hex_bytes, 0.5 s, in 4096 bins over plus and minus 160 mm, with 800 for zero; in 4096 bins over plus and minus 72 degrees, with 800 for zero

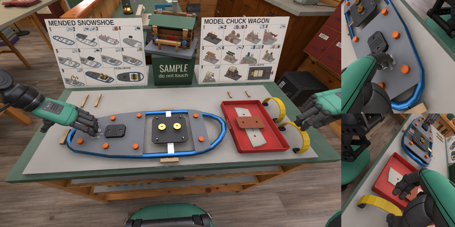R 446 350 239, 0 100 0, -100 0 -6, 34, tips 15 22 124, 24 71 125, 6 71 125, -10 40 66, -21 39 59. L -342 403 238, -24 97 -1, -97 -24 -6, 96, tips 15 29 114, 21 -122 114, 4 -123 115, -13 -123 111, -29 -119 90. Base. Head -3 43. Camera 1279, 1 78 63, 100 -1 0

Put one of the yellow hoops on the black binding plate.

7EF7F890B8098017F9A59800800800800800800800800800800800800800800800800800800800800800000800800800800800800800800800800800800800800800800800800800800
